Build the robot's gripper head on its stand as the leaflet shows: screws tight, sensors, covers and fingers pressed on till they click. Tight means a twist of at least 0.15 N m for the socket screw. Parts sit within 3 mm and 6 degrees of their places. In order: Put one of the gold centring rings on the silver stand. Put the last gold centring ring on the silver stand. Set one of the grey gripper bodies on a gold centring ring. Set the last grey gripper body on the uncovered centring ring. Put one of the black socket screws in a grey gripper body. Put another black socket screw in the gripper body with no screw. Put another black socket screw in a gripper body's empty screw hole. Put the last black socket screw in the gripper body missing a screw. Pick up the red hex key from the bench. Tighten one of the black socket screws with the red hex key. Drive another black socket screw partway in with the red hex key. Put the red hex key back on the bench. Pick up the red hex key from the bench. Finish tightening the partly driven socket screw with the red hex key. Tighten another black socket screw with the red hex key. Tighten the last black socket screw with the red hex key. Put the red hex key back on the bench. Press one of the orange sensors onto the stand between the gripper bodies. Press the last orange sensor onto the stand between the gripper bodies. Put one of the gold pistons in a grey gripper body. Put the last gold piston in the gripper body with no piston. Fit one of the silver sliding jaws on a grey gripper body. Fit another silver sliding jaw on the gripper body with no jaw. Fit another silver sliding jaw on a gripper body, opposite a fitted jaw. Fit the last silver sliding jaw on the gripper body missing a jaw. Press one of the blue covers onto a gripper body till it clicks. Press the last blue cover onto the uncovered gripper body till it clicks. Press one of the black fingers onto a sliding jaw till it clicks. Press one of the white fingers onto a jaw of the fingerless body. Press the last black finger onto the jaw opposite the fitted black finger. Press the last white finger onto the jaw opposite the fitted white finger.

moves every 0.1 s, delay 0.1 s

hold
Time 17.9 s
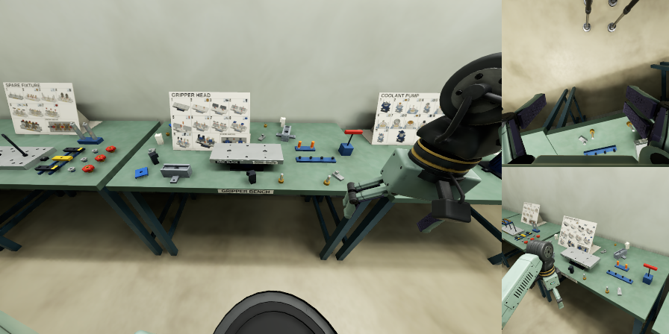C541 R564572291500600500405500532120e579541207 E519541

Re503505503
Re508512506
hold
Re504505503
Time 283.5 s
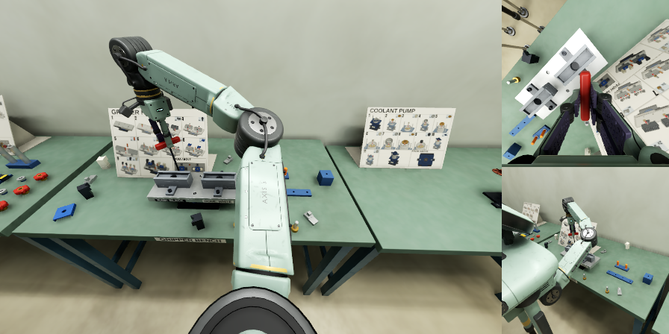C541 R428574366500600500416500555015e502547326 E501541

R500499500500444500500
R500498500500444500500
R500500500500449500500
R500502501500467500500
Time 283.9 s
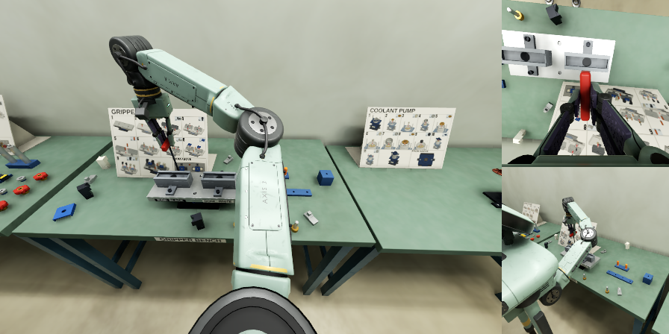C541 R428573366500600500401500485015e502546326 E501541

R500503500
R500504500
R500505500
R500504500500500500500
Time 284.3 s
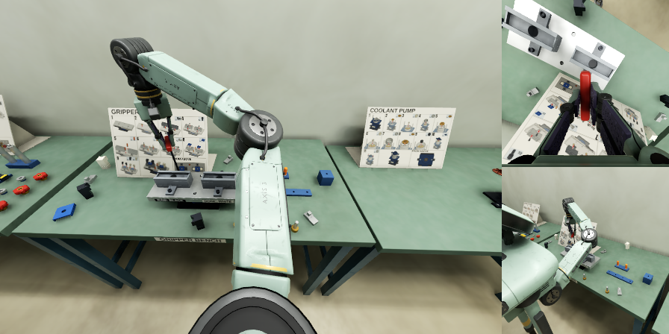C541 R428575366500600500410500457015e502547327 E501541

hold
hold
R500500500500522500500
R500500500500544500500
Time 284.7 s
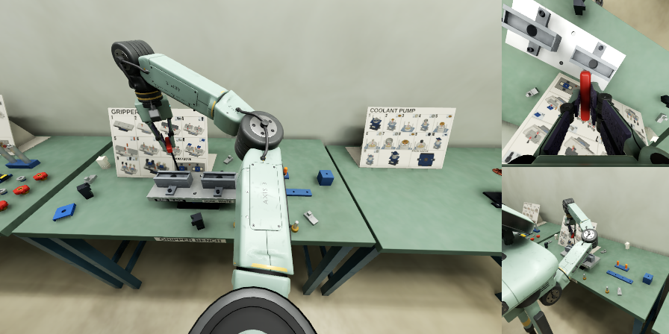C541 R428576366500600500410500457015e502548327 E501541

R500500500500552500500
R500500500500554500500
R500500500500553500500
R500500499500554500500
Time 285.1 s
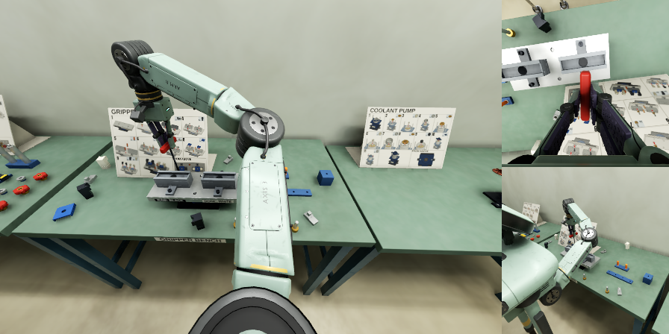C541 R428576366500600500407500536015e503545325 E501541

R500500499500554500500
R500500499500554500500
R500500500499553500500
R500500500499555500500
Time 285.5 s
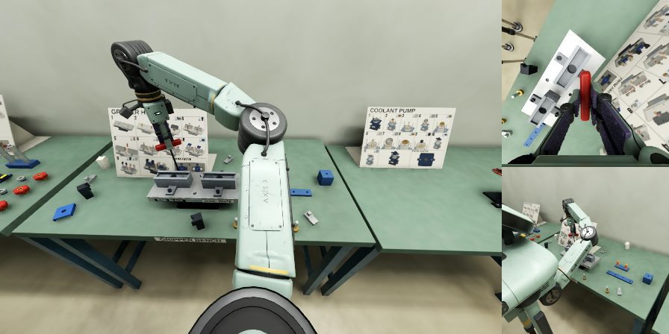C541 R428576366500600501461499592015e503541324 E501541

R500500499500555500500
R500500499500555500500
R500500499499554500500
R500500500499553500500
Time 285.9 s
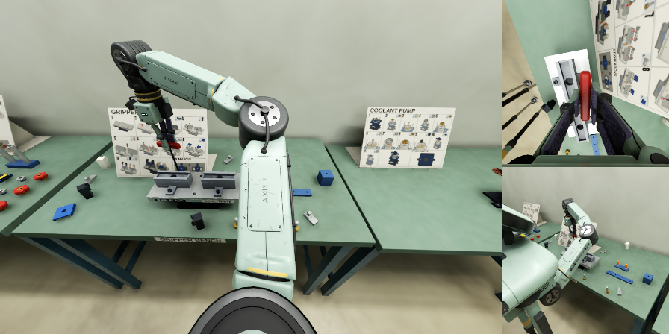C541 R428576366500600501531499595015e504539323 E501541

R500500500499554500500
R500500499499554500500e499498499
R500500499500554500500
R499500500500554500500e499503502
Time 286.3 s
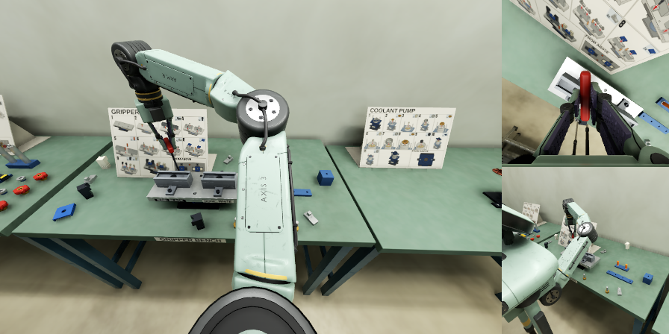C541 R428576366500600501590500545015e504536321 E501541

R500500500499554500500
R500500500499553500500e499500500
R500500500499553501500e500504502
R500500500499554500500
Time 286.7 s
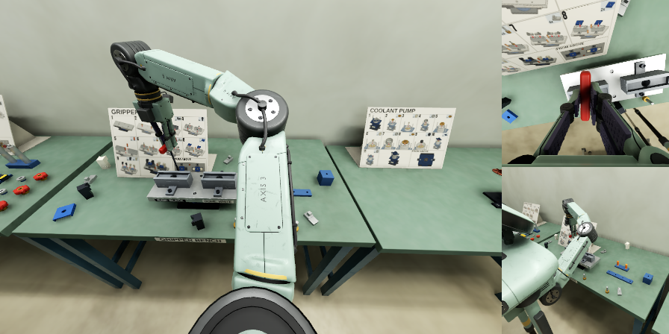C541 R428576366500600501590500457015e504536322 E501541

R500500500499553500500e499497499
R500500500500554500500e500502501
R500500500500554500500
R500500500499552500500
